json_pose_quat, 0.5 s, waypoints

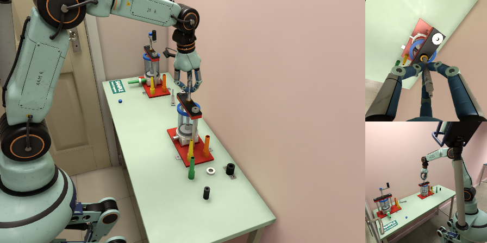R 502 78 257, 13 1 -99, 99 4 13, 6, tips 0 -11 146, 10 6 146, -10 6 146. Base. Camera 158 -691 741, 31 73 -60, 93 -36 3
{"arm": {"position": [0.502, 0.078, 0.257], "rotation": [0.042, 0.691, 0.720, 0.049], "gripper": 0.006, "thumb": [0.000, -0.011, 0.146], "index": [0.010, 0.006, 0.146], "middle": [-0.010, 0.006, 0.146]}, "base": [0.000, 0.000, 0.000]}

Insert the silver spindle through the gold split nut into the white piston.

{"arm": {"position": [0.501, 0.078, 0.251], "rotation": [0.044, 0.691, 0.720, 0.046], "gripper": 0.009, "thumb": [0.000, 0.006, 0.136], "index": [-0.014, -0.008, 0.127], "middle": [0.013, -0.008, 0.129]}}
